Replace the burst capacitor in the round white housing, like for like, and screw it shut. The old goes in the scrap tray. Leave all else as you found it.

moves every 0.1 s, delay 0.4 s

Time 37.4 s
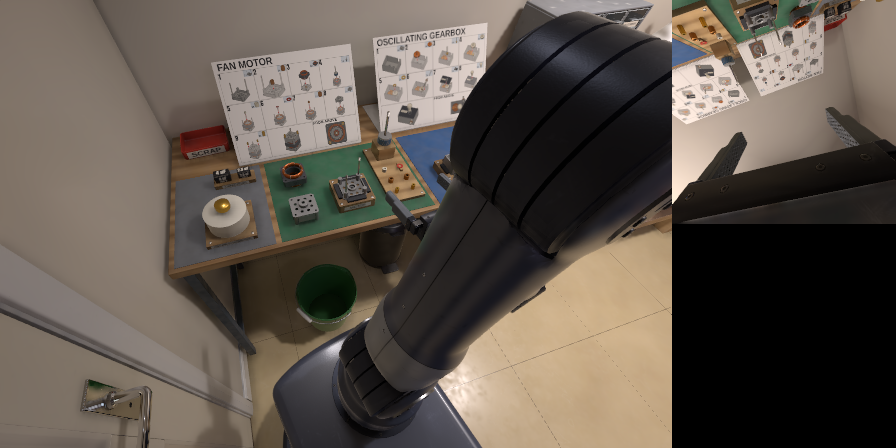C553 R532603352456506590410496456110e526524282

hold
B505502500
B517506500
B531512500
B542517500
B545518500
B541516500
B531512500
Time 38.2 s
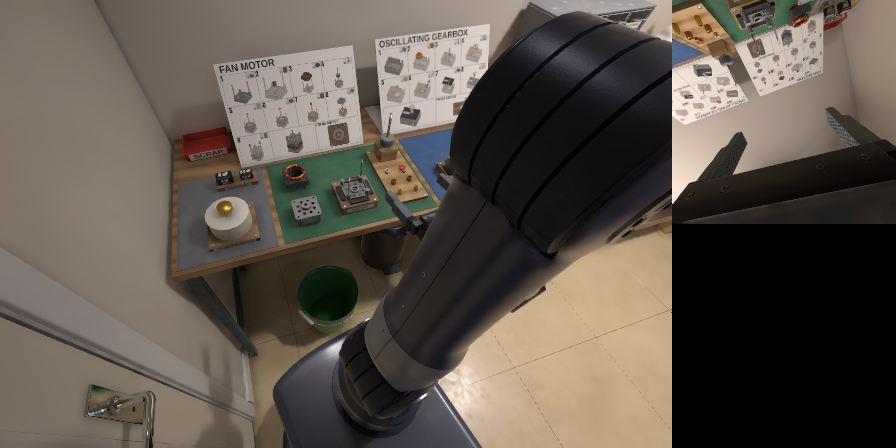C552 R532603352456506590410495456110e525524283

B516506500
hold
hold
hold
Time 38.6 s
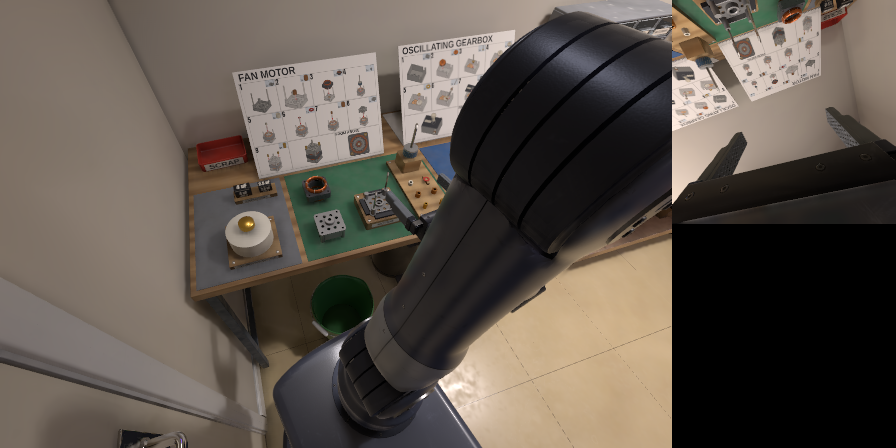C553 R533604352456507590410496456110e528524280

hold
R492503501498498497500
R483506502496495493495
R474509502494493490500
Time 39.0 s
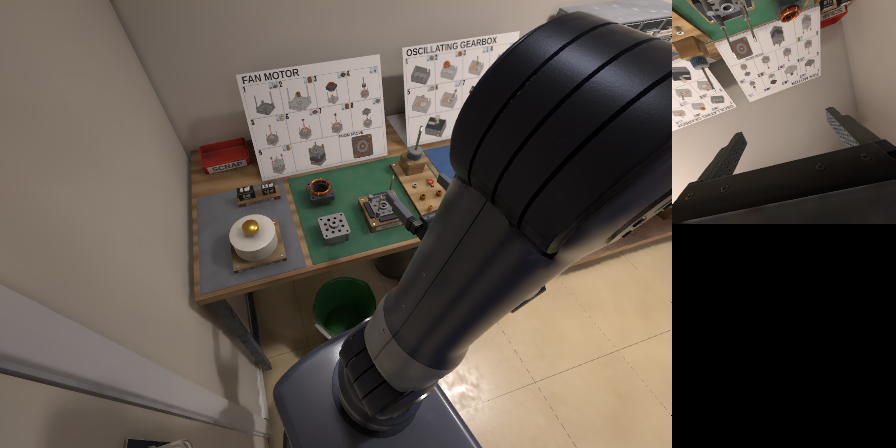C553 R532603352456506590410496456110e526524282

R469511503493492488496
R467511503492491486500
R468512502492490486497
R467513502491490486500
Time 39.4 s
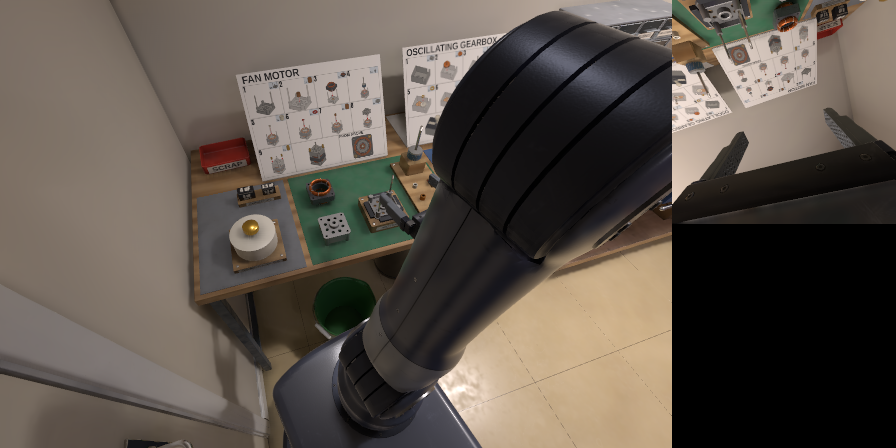C553 R529605352454511588412499453105e523524281

R468512503491491486496
R468511502492491486500
R469512502492491486497
R469512502492490486500
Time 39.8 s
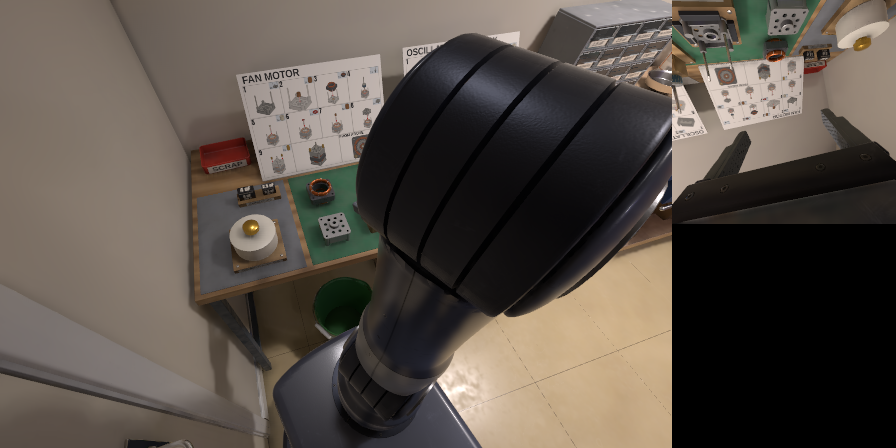C553 R513611354446533577421510440098e512523274

R469512502491490486496
R470512503491491487500
R470511503492491487497
R469511502492490487500
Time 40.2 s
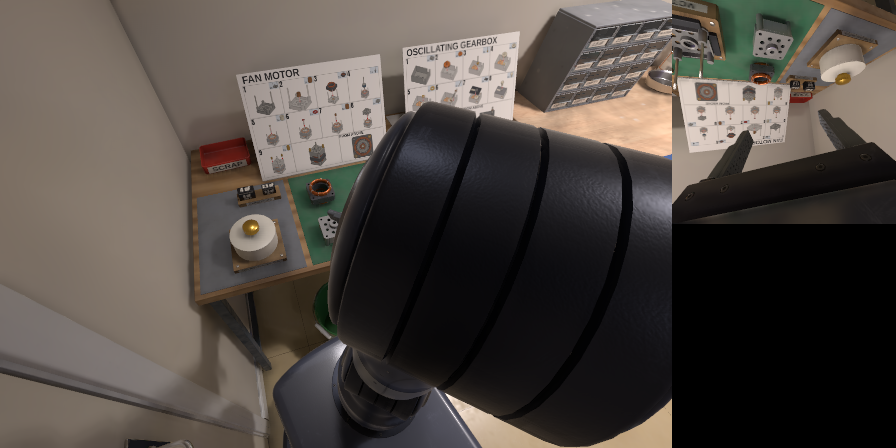C553 R499616355445554564433518428091e508524264

R470511502492490487496
R470511503492491486500
R470510503492491486497
R470510502492491487500
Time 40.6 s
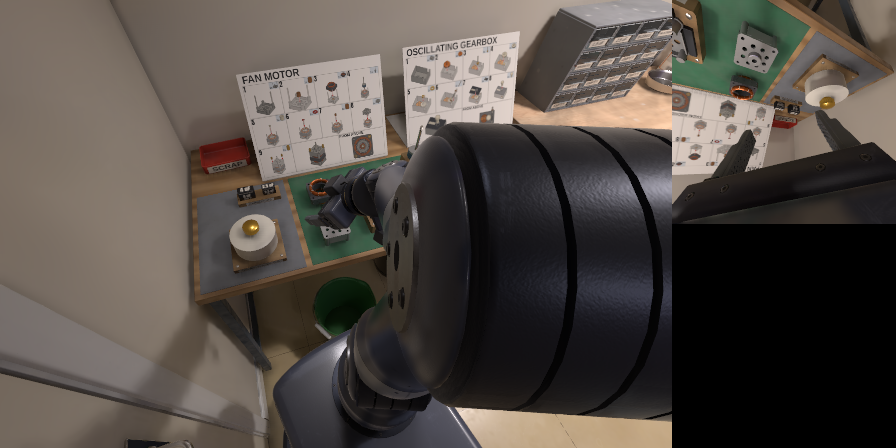C553 R485621356450572549448520417084e513524263

R471511502492491487496
R471511502492491487500
R471510502492491487497
R471509502492490486500
